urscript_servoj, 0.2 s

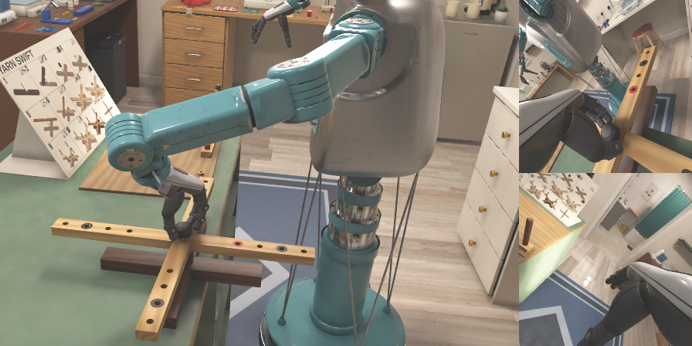R joints 45 124 -49 138 80 -33 37, 349 -419 1016, 0 0 -100, 100 0 0, 96, tips 15 -12 123, 21 106 124, 4 106 125. L joints 95 80 -107 60 124 -101 -139, 326 571 901, 0 0 -100, 44 90 0, 36, tips 17 -21 124, 24 -72 125, 5 -72 125. Torso joints 288. Base. Camera 75 1348 1436, 14 -88 -46, -98 -19 8
servoj([0.7865, 2.1647, -0.8579, 2.4127, 1.3999, -0.5832, 0.6522]) # right
rq_move(0) # right
set_thumb([0.015, -0.012, 0.123]) # right
set_index([0.021, 0.106, 0.124]) # right
set_middle([0.004, 0.106, 0.125]) # right
servoj([1.6600, 1.4024, -1.8637, 1.0513, 2.1621, -1.7602, -2.4274]) # left
rq_move(160) # left
set_thumb([0.017, -0.021, 0.124]) # left
set_index([0.024, -0.072, 0.125]) # left
set_middle([0.005, -0.072, 0.125]) # left
set_torso([0.288])
set_base([0.000, 0.000, 0.0000])

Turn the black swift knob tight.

servoj([1.6200, 1.5540, -1.8152, 1.1566, 2.3064, -1.5331, -2.0376]) # left
rq_move(149) # left
set_thumb([0.016, -0.019, 0.124]) # left
set_index([0.024, -0.074, 0.125]) # left
set_middle([0.006, -0.075, 0.125]) # left
set_base([0.000, 0.000, 0.0001])
